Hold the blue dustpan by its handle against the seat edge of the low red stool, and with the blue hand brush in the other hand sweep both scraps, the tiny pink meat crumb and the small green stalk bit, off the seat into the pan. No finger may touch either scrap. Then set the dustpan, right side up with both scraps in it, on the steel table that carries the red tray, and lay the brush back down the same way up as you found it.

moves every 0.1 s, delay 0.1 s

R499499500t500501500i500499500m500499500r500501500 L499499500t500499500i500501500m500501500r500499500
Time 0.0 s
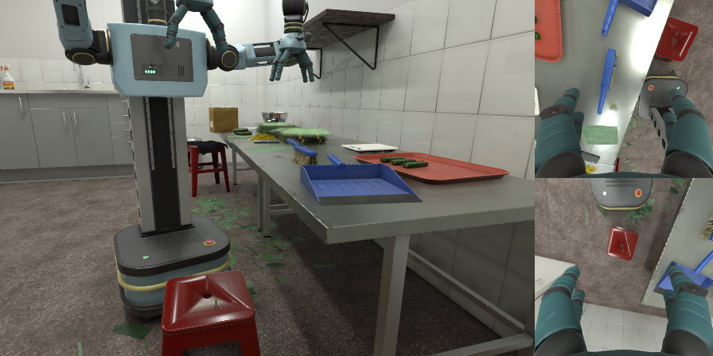C514 R457467453500600500588500548112t519434631i519566631m481566631r481434631e382425454 L522482517500600500412500453112t519566631i519434631m481434631r481566631e523451589

R499500501500502500500t500512500i500488500m500488500r500512500 L499500499500501500500t500488500i500512500m500512500r500488500
R499501502500504499500 L500500498500503500500
R499503505500512499500t500511500i500489500m500489500r500511500 L501502492500509500500t500489500i500511500m500511500r500489500
R499506508500521498500t500510499i500490499m500490499r500510499 L504504485500518500500t500489499i500511499m500511499r500489499e503489488
R499510512500533497500t500511500i500490500m500490500r500510500 L507506475500527500500t500489500i500511500m500511500r500489500e504484482
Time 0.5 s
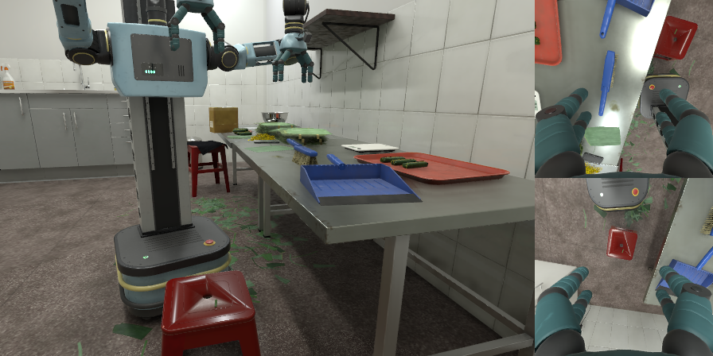C514 R458468454500600500592500540091t519447631i519554632m481554632r481446632e382425454 L522482516500600501409500458092t519554631i519446631m481446631r481554631e523450589

R499513516500544495500t500511500i500489500m500489500r500511500 L509508468499535500500t500489500i500511500m500511500r500489500e505482474
R499515518500551495500t500512500i500489500m500489500r500511500 L510510462499541499500t500488500i500512500m500512500r500488500
R499515520501554494500t500512500i500489500m500489500r500511500e492490503 L510511460499544499500t500488500i500512500m500512500r500489500
R499516520502555494500t500506500i500489500m500489500r500511500e493489505 L511511459499545499500t500488500i500512500m500512500r500489500
R499516520503555493500t500505500i500496500m500496500r500504500e494489506 L512511459499545500500t500488500i500512500m500512500r500488500
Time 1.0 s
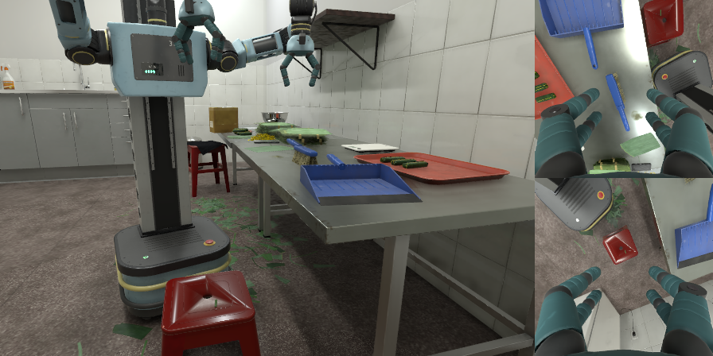C514 R458474461506600497596493474058t519464631i519539631m481539631r481461631e378422454 L527486501500600501401500512057t519536631i519462631m481462631r481538631e525442578

R499516520504555493500t500503500i500495500m500495500r500505500e495489506 L512511459499545500500t500495500i500511500m500511500r500488500e502494461
R499516520505555492500t500506499i500493499m500493499r500507499e496488507 L512511459498545500500t500495500i500505500m500505500r500495500e501497460
R500516520506555492500t500516496i500476494m500477494r500524494e497487509 L511511459498545499500t500497500i500505500m500505500r500495500
R499516520507555492500t500506499i500490498m500490498r500510498e499486511 L512511459498545499500t500494499i500507498m500507498r500493498
R499515520507555492500t500496501i500504501m500503501r500496501 L512510459499545499500t500486496i500520494m500520494r500480494
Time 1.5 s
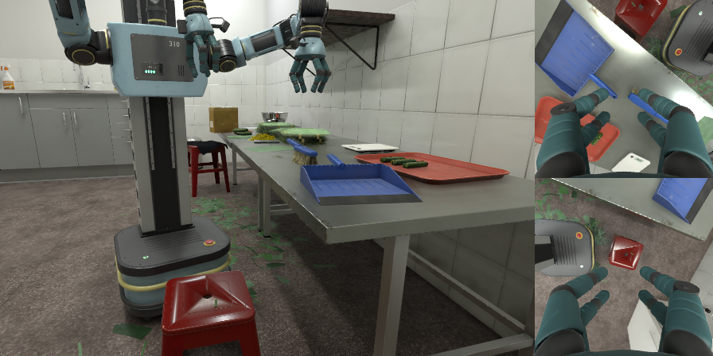C514 R459481469514599495546489412032t519475629i519524630m481524629r481476630e376417458 L532492483500600501429499570037t519526631i519473631m481473631r481527631e525438561

R499515520508554492500 L512510460499544499500t500500499i500501500m500501500r500499500
R499514518508549492500i500510502r500490502 L510509463499540499500t500503501
R499512515507541493500e503488514 L508508469499534499500
R499508511505530495500m500502500 L506505478499525499500
R499505507503518497500 L504502487499515499500t500501500
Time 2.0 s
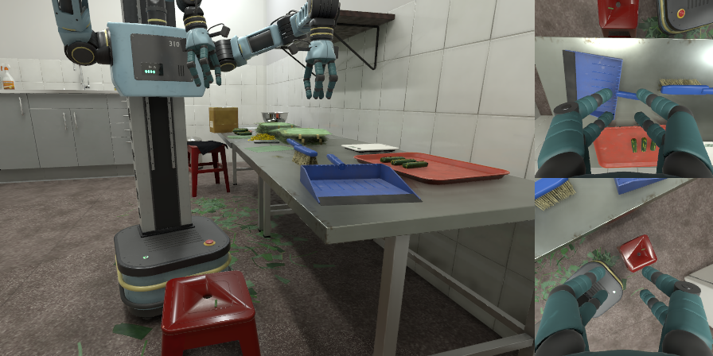C514 R459487476520598492476497403047t519468631i519532631m481531631r481468631e377411463 L536496467500600501480499598032t519524631i519476631m481476631r481524631e522439544

R499502504502509498500 L501500494499508499500
hold
hold
L499499500
hold
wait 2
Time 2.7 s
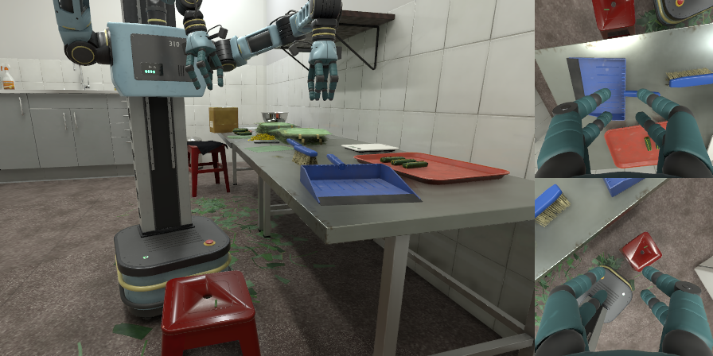C514 R459488478521597492464500407048t519468631i519532631m481532631r481468631e377409465 L537497465500600500490500600033t519525631i519475631m481475631r481525631e521440540

hold
L498498501
R498499501
L498498501
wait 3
R498501500 L499501501
R498506500e501507500 L499506501e499506498
R499514500e501515500 L499513501e499513498
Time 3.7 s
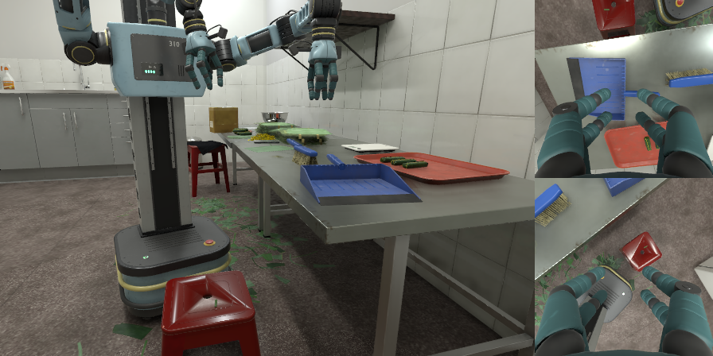C514 R459488478521597492464500407048t519468631i519532631m481532631r481468631e377409465 L537497465500600500490500600033t519525631i519475631m481475631r481525631e521440540

R499521500e502523500 L498521500e499521498
R499528500e503527500 L499527500e500526498
R499531501e503528499 L499530500e500529498
R499529501e503528499 L499529500e500528499
R499526501e502527499 L499526500e500527499
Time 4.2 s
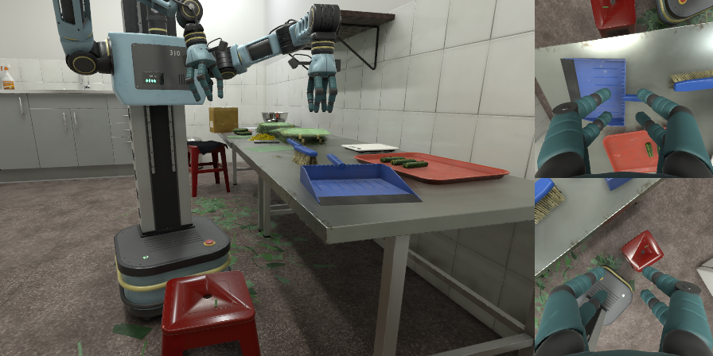C514 R459498478521597492464500407048t519468631i519532631m481532631r481468631e377417465 L537506465500600500490500600033t519525631i519475631m481475631r481525631e521448540

R499524500e501526500 L498523501e500525499
R498524500e501526500 L498523501e499525499
R499524500e501526500 L499524501e499526499
R499524500e501527500 L499525500e499526498
R499526500e501528499 L499526500e500527498
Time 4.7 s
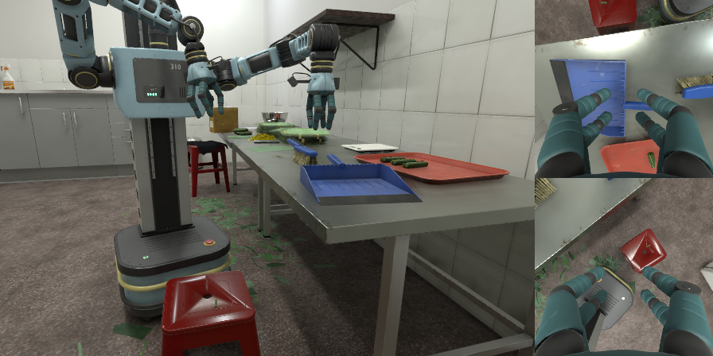C514 R459509478521597492464500407048t519468631i519532631m481532631r481468631e377428465 L537517465500600500490500600033t519525631i519475631m481475631r481525631e521459540

R499526500e501527499 L499525500e500527498
R499525501e501526499 L499524501e500526499
R499523501e501525500 L499523501e500525499
R499522501e500525500 L499522501e499524499
R499518500e499525500 L499518500e499523498
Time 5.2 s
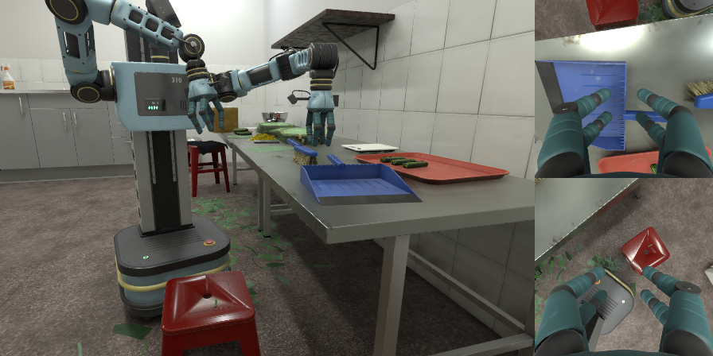C514 R459520478521597492464500407048t519468631i519532631m481532631r481468631e377439465 L537528465500600500490500600033t519525631i519475631m481475631r481525631e521470540

R499512500e499519500 L499511500e499517498
hold
hold
hold
hold
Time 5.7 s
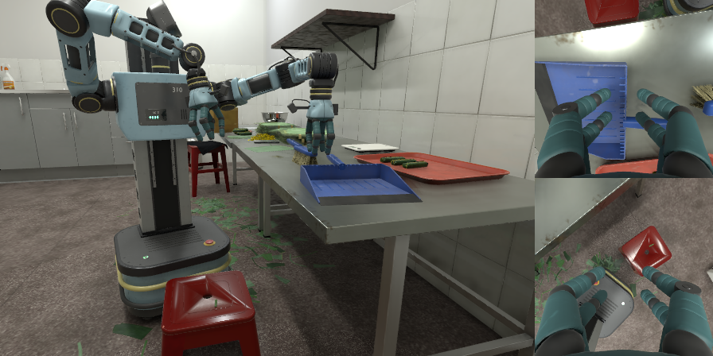C514 R459525478522597492464500407048t519468631i519532631m481532631r481468631e377446465 L537533465500600500490500600033t519525631i519475631m481475631r481525631e521476540

L499502500t500496500i500505500m500505500r500495500
L499505501
R498501500 L499512501t500496500i500505500m500505500r500495500
R499502499500500501500 L499519501t500496500i500505500m500505500r500495500
R499502499 L499526501t500496500i500505500m500505500r500495500
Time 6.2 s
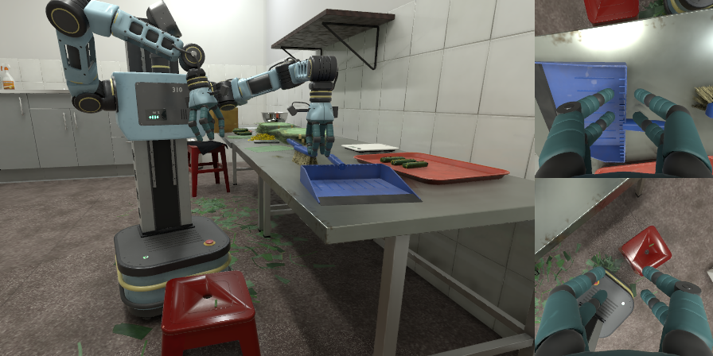C514 R459525478521597492464500407048t519468631i519532631m481532631r481468631e377446465 L537536465500600500490500600025t519521631i519480631m481480631r481520631e521477540

R499502499 L499530501t500496500i500505500m500505500r500495500
L499529501t500496500i500505500m500505500r500495500
L499525501500499500500t500496500i500505500m500505500r500495500
R499500500 L498517501t500496500i500505500m500505500r500495500
L498510501t500496500i500505500m500505500r500495500
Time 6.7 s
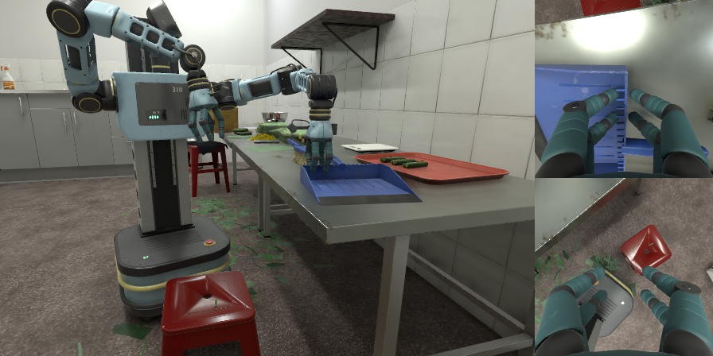C514 R459526477520598492464500407048t519468631i519532631m481532631r481468631e377446465 L537548465500600500489500599012t519515631i519487631m481487631r481513631e523482540

R499500500 L499504500499500500500t500496500i500505500m500505500r500495500
L499501500t500496500i500505500m500505500r500495500
L497500498500498500500t500496500i500505500m500505500r500499500
L493499495500495500500t500496500i500504500m500504500e497498493
L484499489500488500500t500499500i500502499m500502499r500497499e494495488
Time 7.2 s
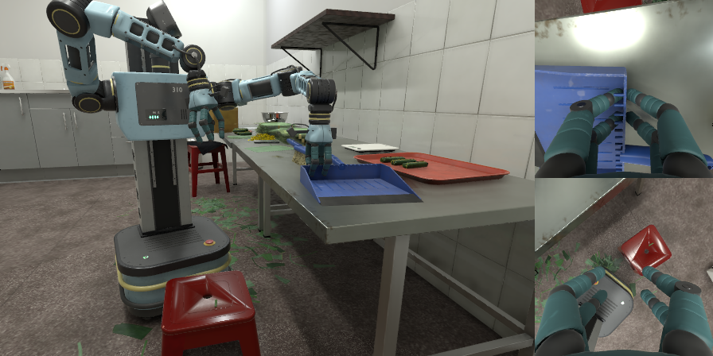C514 R459526477520598492464500407048t519468631i519532631m481532631r481468631e377446465 L536549465500600500488500599001t519510631i519493631m481492632r481509632e523483540

L475499484500480500500t500496498i500507496m500507496r500490496
L466499481500473500500t500492496i500512494m500513493r500484493
L461500481500468500500t500489495i500515492m500517491r500483492
L459499482500466500500r500485493
L459499484500465501500t500490495i500513493r500486493
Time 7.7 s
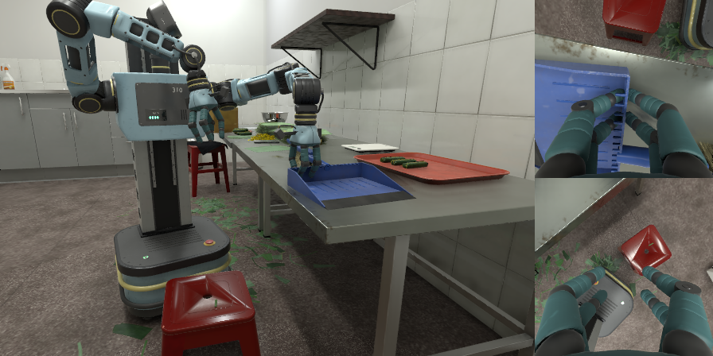C514 R459526477520598492464500407048t519468631i519532631m481532631r481468631e377447465 L524550458500600500456500590000t519509631i519495630m481492631r481506631e520481534

L461499485499465501500e489493483
L463499485499464500500
L467499484500464500500
L470499484500465500500
L477499485500470501500
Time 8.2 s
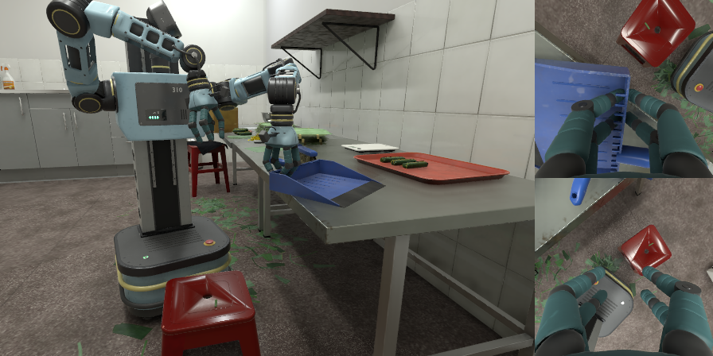C514 R459526477520598492464500407048t519468631i519532631m481532631r481468631e377447465 L509550451500600500417500556000t518509631i519495630m481492631r481506631e515478527

L483498488499476501500
L490499493499485500500
L495499497499492500500
L498499499
hold
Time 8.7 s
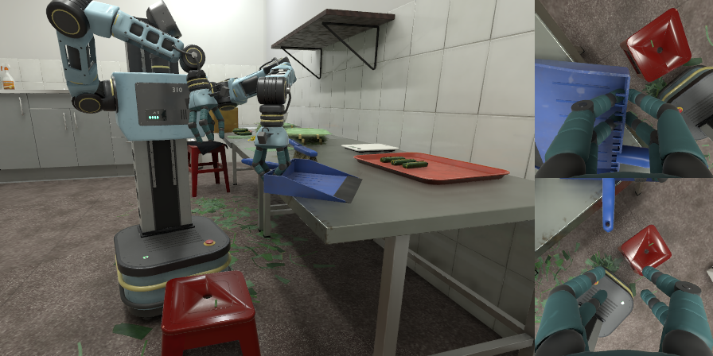C514 R459526477520598492464500407048t519468631i519532631m481532631r481468631e377447465 L503550448500600500405500532000t518509630i519495630m481492631r481506631e511478522

L499499500500499500500
hold
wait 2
Lt500495498i500506497m500509496r500493497
L499498501t500501500i500501500m500499500r500499500
Lt500502500i500498500m500498500r500502500
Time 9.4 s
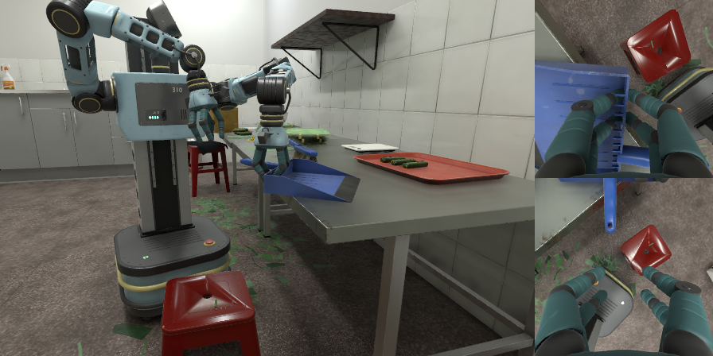C514 R459526477521598492464500407048t519468631i519532631m481532631r481468631e377447465 L503550447500600500405500531000t518510631i519494631m481492631r481507631e511478522

Lt500504500i500496500m500496500r500504500
Lt500510500i500487500m500489500r500512500
Lt500522500i500475500m500477499r500525499
Lt500518500r500522499
Lt500512500m500486500r500515500
Li500493500m500494500
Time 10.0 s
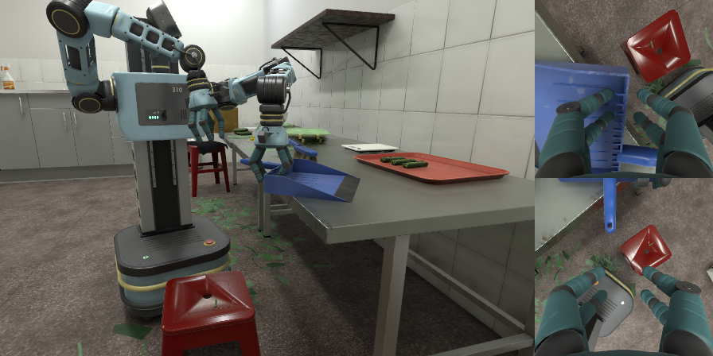C514 R459526477521598492464500407048t519468631i519532631m481532631r481468631e377447465 L503549447500600500405500530037t518528631i519475631m481474631r481526631e511478522

hold
L500496500
L499490500
L499479500e497490501
L499468501e496485502
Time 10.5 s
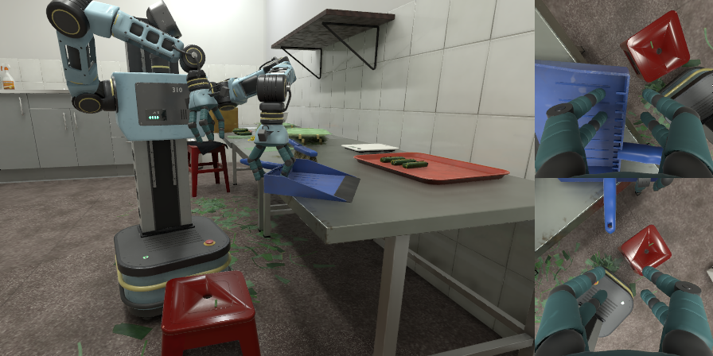C514 R459526477520598492464500407048t519468631i519532631m481532631r481468631e377447465 L503548447500600500405500530047t518532631i519468631m481468631r481532631e511478522

L500461504500503500500
L501458510500507500500
L504464522500515500500
L508474538501526500500
R502500500 L511485553501536500500e525496548
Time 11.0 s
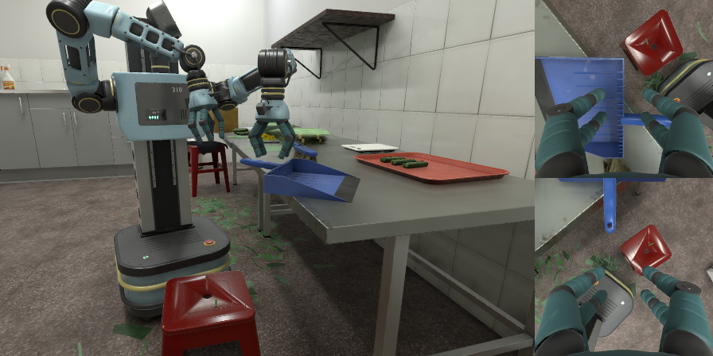C514 R459526477521598492464500407048t519468631i519532631m481532631r481468631e377447465 L504532452500600500409500541047t518532631i519468631m481468631r481532631e512471527

R506501500 L514493564501545500500e527501558
R512502499 L515498571501550501500e526507565
R519504497499501500500 L516500574502552501500
R524505496 L516501575502552501500
R529506495 L516502575502553501500
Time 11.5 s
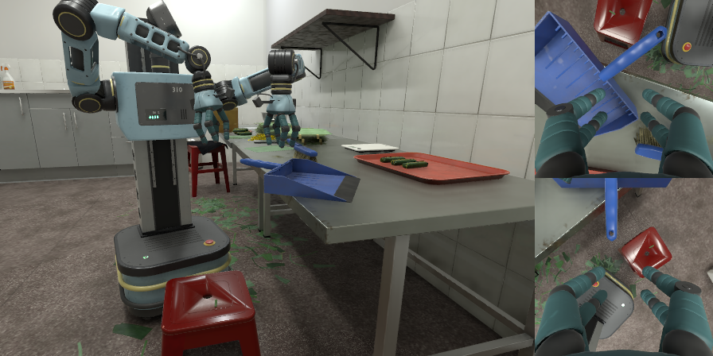C514 R464527476520598492464500407048t519468631i519532631m481532631r481468631e381448465 L511530479500600500454500589047t518532631i519468631m481468631r481532631e523472552

R531506495 L515502575502553501500
R531506495500501499500 L515501574502553501500
R531507495 L515501574502553501500
R531507495 L516501575502553501500
R532507495 L516502575502553501500
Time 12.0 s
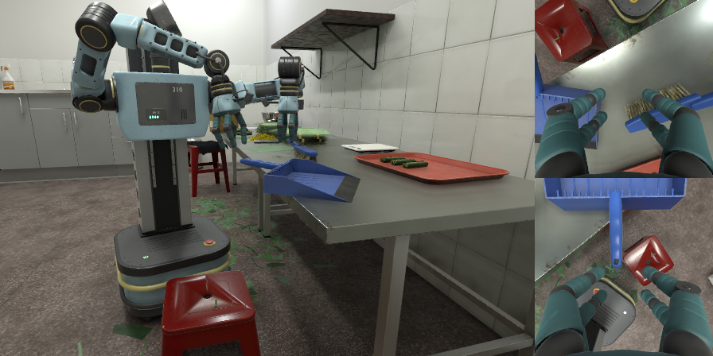C514 R477530474520598492463500407048t519468631i519532631m481532631r481468631e392454467 L519530511499600501530499595047t518532631i519468631m481468631r481532631e526487582

R532506495 L516502575502553501500e472551551
R530505495 L515502573502552501500e466540550
R526505496 L514502570502550501500e462522547
R519504497 L512501562503543501500e463505543
R512502498e511513503 L510499550503533500500e469498533
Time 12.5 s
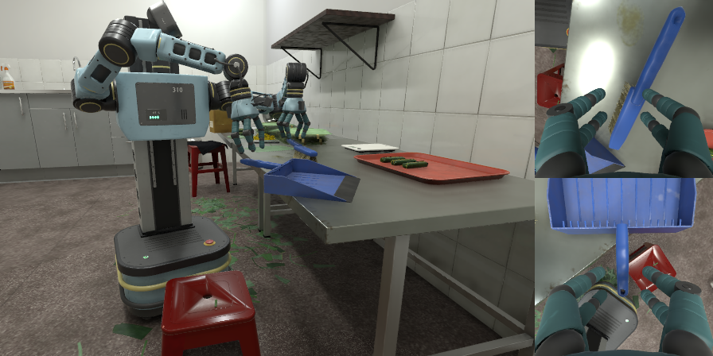C514 R490533472520598492463500407048t519468631i519532631m481532631r481468631e403463470 L526531541498600502587501549047t518532631i519468631m481468631r481532631e513506606

R506501498e505510500 L506499533502522500500e479496521
L503499518502513500500e488495513
R500500500500501499500 L501500508501506500500e495495505
hold
R499499500
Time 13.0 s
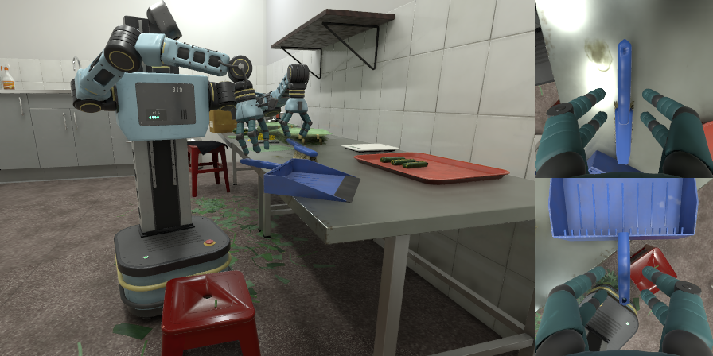C514 R493533471520598492462500407048t519468631i519532631m481532631r481468631e406467471 L529531552499600504597500524047t518532631i519468631m481468631r481532631e504505616

hold
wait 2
R499501500t500505500i500495500m500495500r500505500 L499501501t500495500i500505500m500505500r500495500
R500504500 L499503500e498495502
R501511500t500505500i500495500m500495500r500505500 L499508500i500505500m500505500r500495500e495491506
R502517500499499500500t500505500i500495500m500494500r500505500e505513497 L499513500t500495500i500505500m500505500r500494500e495488507
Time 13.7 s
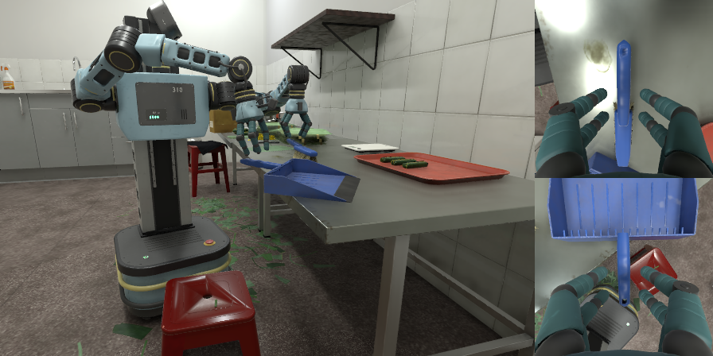C514 R493534471521597492462500407040t519472631i519529631m481528631r481471631e406467471 L529532552499600505597500524040t518528631i519471631m481472631r481529631e504504616

R502521499t500505500i500495500m500494500r500506500e505519495 L499518500t500495500i500505500m500506500r500494500e493488507
R503522499t500506500i500494500m500494500 L499519500i500505500r500494500e494488505
R502519499t500505500i500494500m500494500r500506500 L499516500t500495500i500505500m500506500r500494500e494488506
R502514499t500505500i500494500m500494500r500506500 L499512500500499499500t500495500i500505500m500506500r500494500e497490502
R500509500t500505500i500494500m500494500r500506500 L499507501i500505500m500506500r500494500
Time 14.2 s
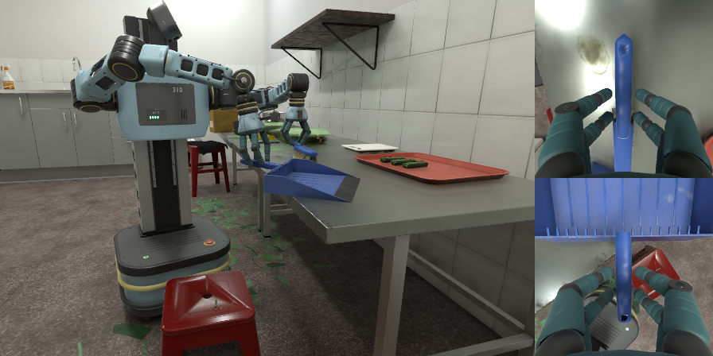C514 R494543470521597491463499407026t519479631i519522631m481521631r481478631e408473469 L529539552499600505597500524027t518521631i519478631m481479631r481521631e501499619

R500504500t500505500i500494500m500494500r500506500 Lt500495500i500505500m500506500r500494500
Rt500503500i500494500m500497500r500506500 L499500500500500500500t500495500i500505500m500503500r500494500
Rt500506498i500491497m500490497r500509497 L499500500t500501500i500505500m500500499r500499500
Rt500519491i500473486m500472485r500527486 Lt500494498i500511496m500512496r500488496
Rt500529483i500458471m500457470r500541471 L499499500t500482491i500529485m500531484r500470484
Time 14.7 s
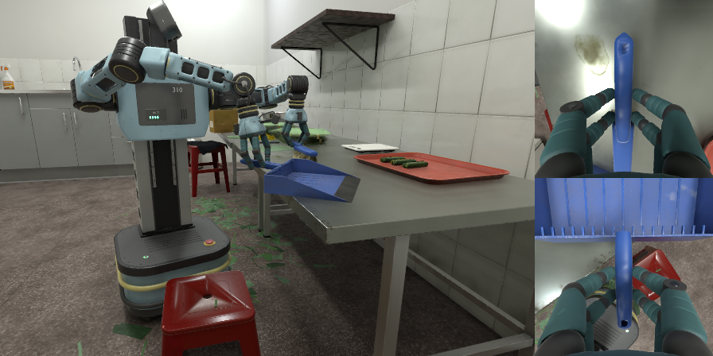C514 R495544470521597491463499407018t519483631i519517632m481517632r481483632e408475469 L529540552499600505597500524019t518518631i519482632m481481632r481517632e501498619

R498497501500500499500t500532480i500455465m500454464r500544465 L499497500t500470483i500542470m500544470r500457468
R496494501500500498500t500531481m500455465r500544466 L499493500t500468481i500544467m500545466r500454464e501494500
R495489502499500496500 L499488501t500470482i500543467e501490500
R494485502499500495500r500543467 L499483501m500545465r500456465
R493483502498500495500e493489495 L499481500e501488499
